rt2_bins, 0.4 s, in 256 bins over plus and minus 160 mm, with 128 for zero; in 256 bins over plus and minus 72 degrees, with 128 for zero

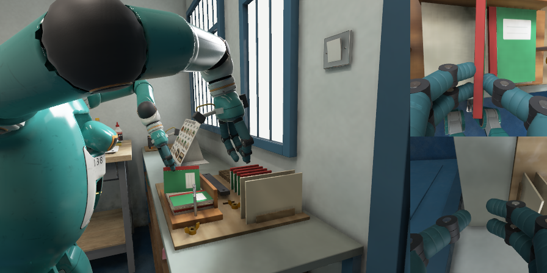R 496 -242 266, 27 0 -96, -6 100 -2, 15, tips 0 -17 145, 12 16 146, -12 16 146. L 368 120 153, 32 -25 -92, -1 -97 25, 3, tips 0 10 144, 12 -10 146, -12 -9 146. Base. Camera 286 -734 392, 24 96 -15, 97 -25 -4

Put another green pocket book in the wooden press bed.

0 128 128 128 128 128 128 223 128 128 128 128 128 128 128 128 128 131 128 122 131 124 128 255 128 151 141 128 109 137 128 110 137 128 128 128
